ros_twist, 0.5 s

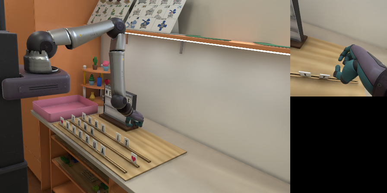R 519 -66 146, 14 26 -95, 97 -21 9, 5, tips 18 32 106, 18 62 108, 6 43 74, -10 40 66, -21 39 59. Base. Camera -298 -1041 696, 64 71 -28, 75 -65 8

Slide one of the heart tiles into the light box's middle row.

twist: {linear: {x: -0.104, y: -0.201, z: -0.061}, angular: {x: -0.08, y: 0.00, z: 0.15}}
gripper: {position: 0.006}
thumb: {thumb_x: 0.000, thumb_y: 0.000, thumb_z: 0.000}
index: {index_x: 0.000, index_y: 0.000, index_z: 0.000}
middle: {middle_x: 0.000, middle_y: 0.000, middle_z: 0.000}
ring: {ring_x: 0.000, ring_y: 0.000, ring_z: 0.000}
little: {little_x: 0.000, little_y: 0.000, little_z: 0.000}
cmd_vel: {linear: {x: 0.000, y: 0.000}, angular: {z: 0.000}}
